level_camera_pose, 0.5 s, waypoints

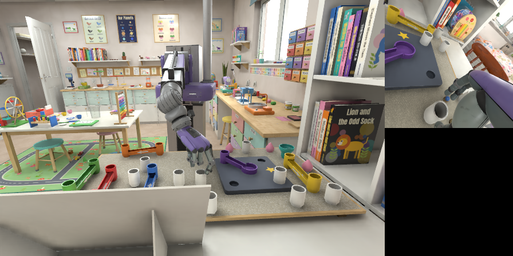R 19 313 571, 0 100 0, 76 0 -65, 50, tips 15 15 122, 24 80 123, 6 80 123, -8 31 78, -18 32 70. Base. Camera 415, -1 30 95, 100 2 0
R505578393500600500576500435050t500500500i500500500m500500500r500500500l500500500 B500500500

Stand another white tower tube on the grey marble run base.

R505585393500600500576500435039t500507500i500493500m500493500r500500499
